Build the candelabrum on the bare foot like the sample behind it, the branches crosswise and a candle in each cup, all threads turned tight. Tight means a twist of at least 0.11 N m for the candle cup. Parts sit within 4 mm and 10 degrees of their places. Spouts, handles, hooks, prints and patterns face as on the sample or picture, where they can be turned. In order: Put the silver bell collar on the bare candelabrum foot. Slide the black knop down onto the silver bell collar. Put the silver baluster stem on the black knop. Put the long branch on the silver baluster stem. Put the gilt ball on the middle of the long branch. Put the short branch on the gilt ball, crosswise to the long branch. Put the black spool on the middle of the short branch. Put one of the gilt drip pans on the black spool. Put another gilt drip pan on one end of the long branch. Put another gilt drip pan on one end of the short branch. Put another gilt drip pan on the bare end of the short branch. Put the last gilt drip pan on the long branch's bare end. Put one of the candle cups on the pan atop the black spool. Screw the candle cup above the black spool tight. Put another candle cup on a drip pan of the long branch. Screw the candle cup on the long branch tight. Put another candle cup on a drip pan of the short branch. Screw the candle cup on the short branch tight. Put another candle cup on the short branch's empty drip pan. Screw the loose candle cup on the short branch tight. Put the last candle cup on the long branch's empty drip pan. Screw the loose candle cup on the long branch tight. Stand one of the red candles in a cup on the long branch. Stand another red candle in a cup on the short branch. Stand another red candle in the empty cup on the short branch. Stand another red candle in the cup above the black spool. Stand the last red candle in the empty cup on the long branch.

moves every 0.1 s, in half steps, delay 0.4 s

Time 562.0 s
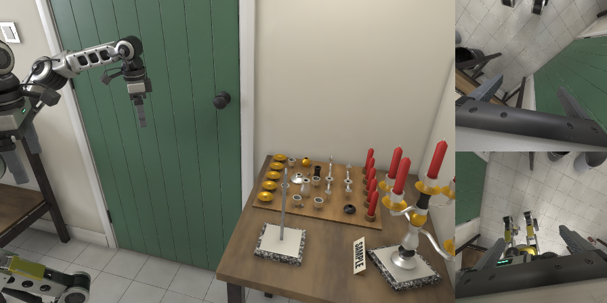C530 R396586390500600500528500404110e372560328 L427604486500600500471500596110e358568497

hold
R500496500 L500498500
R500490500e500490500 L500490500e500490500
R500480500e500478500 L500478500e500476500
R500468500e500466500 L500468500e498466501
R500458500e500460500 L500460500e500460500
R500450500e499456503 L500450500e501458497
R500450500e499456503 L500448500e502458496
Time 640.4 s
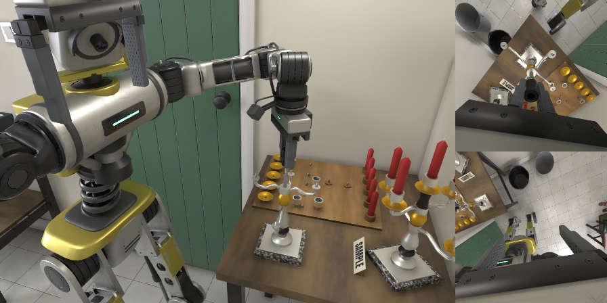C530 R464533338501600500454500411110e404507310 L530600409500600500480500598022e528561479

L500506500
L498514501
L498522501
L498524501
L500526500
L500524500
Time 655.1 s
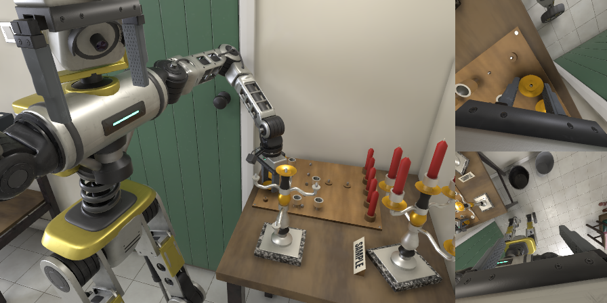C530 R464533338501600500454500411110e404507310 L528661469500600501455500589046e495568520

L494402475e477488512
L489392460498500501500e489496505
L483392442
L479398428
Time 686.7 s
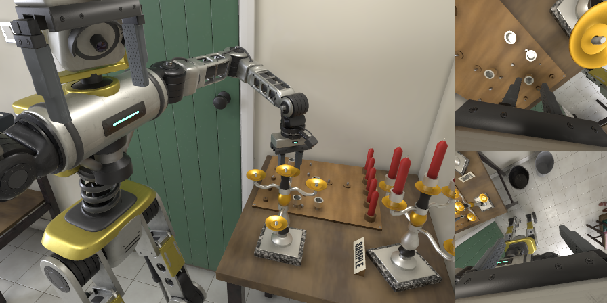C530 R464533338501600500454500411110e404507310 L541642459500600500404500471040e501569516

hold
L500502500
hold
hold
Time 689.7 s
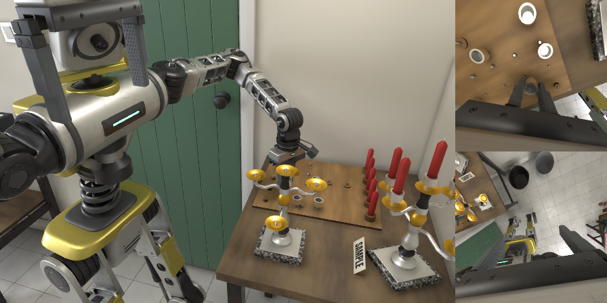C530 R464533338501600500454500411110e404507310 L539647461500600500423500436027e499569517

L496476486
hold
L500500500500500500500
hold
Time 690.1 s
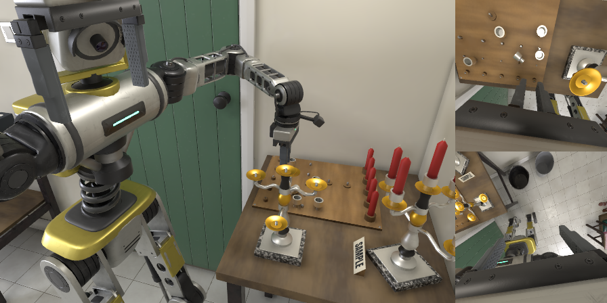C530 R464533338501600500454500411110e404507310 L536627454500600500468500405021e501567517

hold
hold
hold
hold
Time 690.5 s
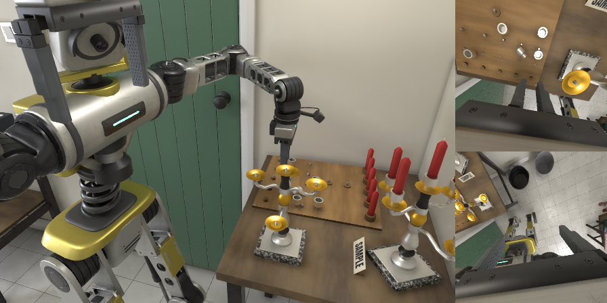C530 R464533338501600500455500411110e404507310 L536627453500600500470500405021e501568516

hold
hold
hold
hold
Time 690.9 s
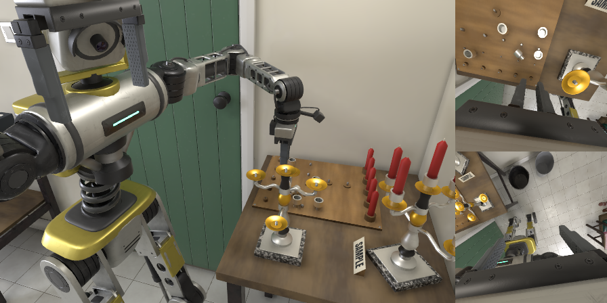C530 R464533338501600500455500411110e404507310 L536627453500600500469500405021e501568516

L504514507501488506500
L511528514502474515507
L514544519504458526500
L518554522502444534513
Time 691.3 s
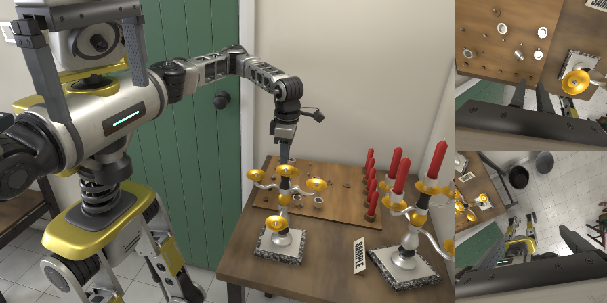C530 R464533338501600500454500411110e404507310 L536627453500600500469500405021e501568516

L521562522497432542500
L524562523494426544500
L525558522490428541500
L526552519486436534500
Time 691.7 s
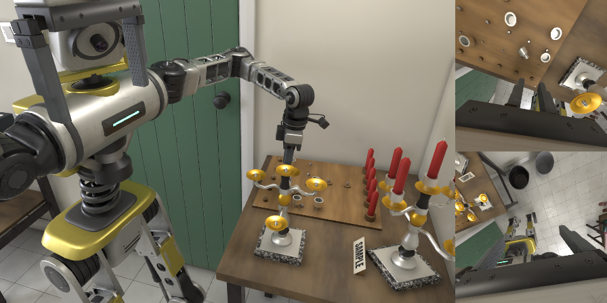C530 R464533338501600500454500411110e404507310 L539634457486599501492499400034e503569515

L523540514487452525500
L519530512491468515500
L513520506494480509500
L508514505496486505500
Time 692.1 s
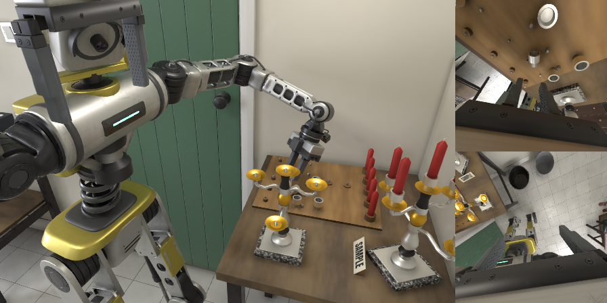C530 R464533338501600500455500411110e404507310 L544647461460590480544500410034e508574510

L504508502
L501502502
hold
L500500500500500500500
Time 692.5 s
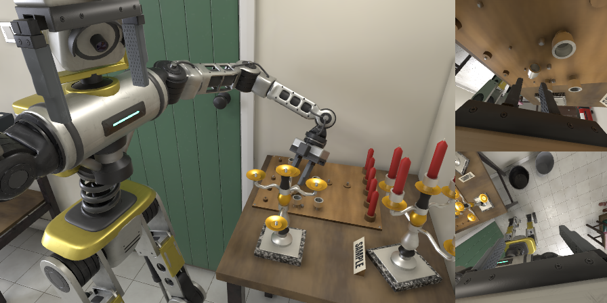C530 R464533338501600500454500411110e404507310 L547653463457583465563500423034e510578507

L500500500
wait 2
L499512498500508500500
L498524497500516500500
L498530497500512500500
L498530501
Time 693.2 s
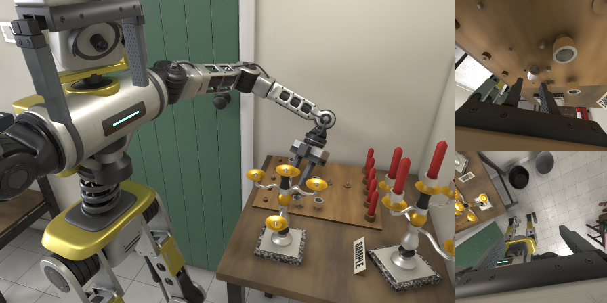C530 R464533338501600500454500411110e404507310 L548653464457582463565500424034e510579507

L499528503
L500520500
L500510500
hold
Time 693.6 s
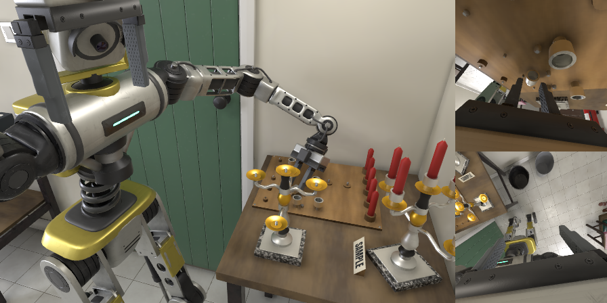C530 R464533338501600500454500411110e404507310 L547658463454582467559500419034e511581505

L500500500
L500500500500500500487
hold
hold
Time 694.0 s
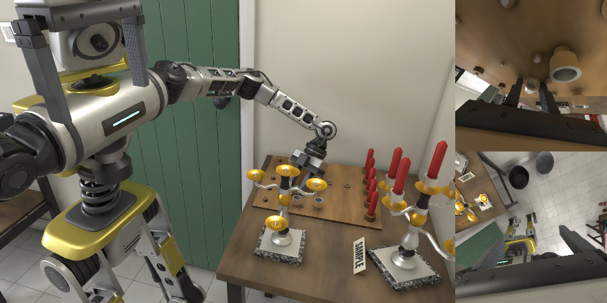C530 R464533338501600500455500411110e404507310 L547662463454582467559500419034e512583503

hold
L500500500500500500494
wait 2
L500480500
L500458500501502497500
L502438503505514492500
L502428503509532485500
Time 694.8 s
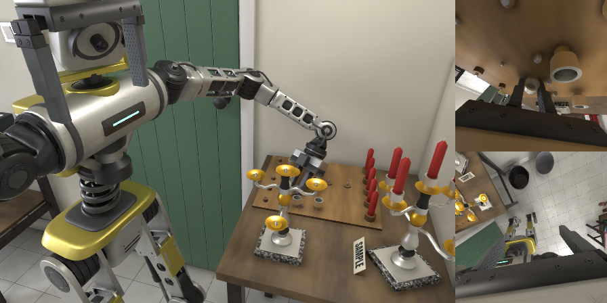C530 R464533338501600500454500411110e404507310 L547662463454582467559500419026e512583503

L502412503514554470500
L504400502516572457500
L505396497511582449500
L506400487502584447500
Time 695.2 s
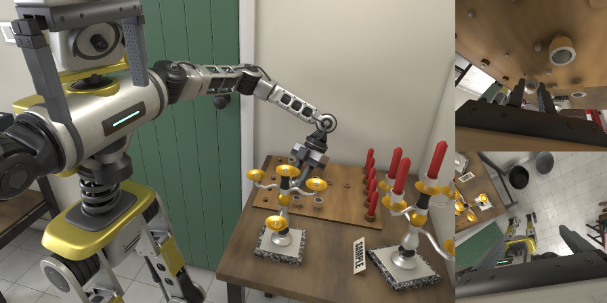C530 R464533338501600500454500411110e404507310 L547654464455584470555500417026e511579506

L503404475495584447500
L499410463487584449500
L493416450478586453500
L486422438470586455500
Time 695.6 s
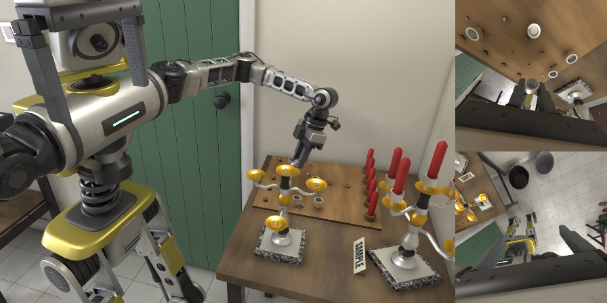C530 R464533338501600500454500411110e404507310 L548634464475597497509499400026e507571511

L475430426461584460500
L465440413457584468500
L453452405452586476500
L444464401448586480500
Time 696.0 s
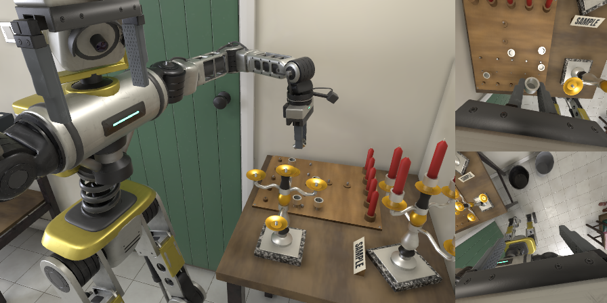C530 R464533338500600500454500411110e404507310 L548614456512599492448499415026e498566518

L436476403447580490500
L433484410451572497500
L443492427462558503500
L459500448473542505500
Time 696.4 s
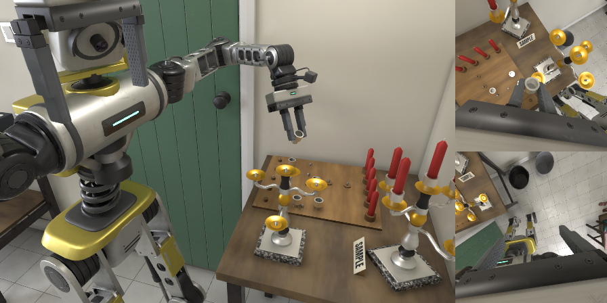C530 R464533338501600500454500411110e404507310 L541601439519586452407499463026e489563523

L473502467483526503500
L483502480489514502500
hold
L496502498498502501500
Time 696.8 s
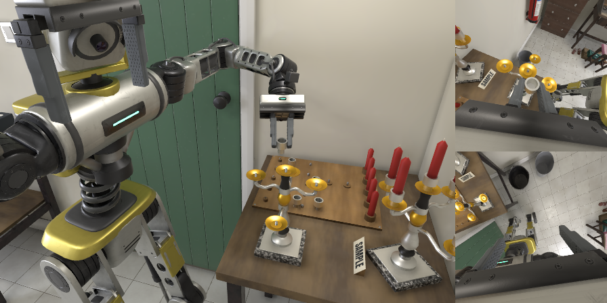C530 R464533338501600500454500411110e404507310 L527597420489564424401500515026e493564522

hold
L500500500
hold
hold
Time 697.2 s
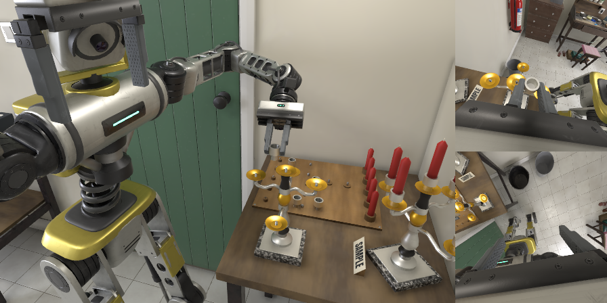C530 R464533338501600500455500411110e404507310 L523597415477556421404500528026e496566519

L514502484
L525504468
L529506463501500502500
L526506470
L516508483
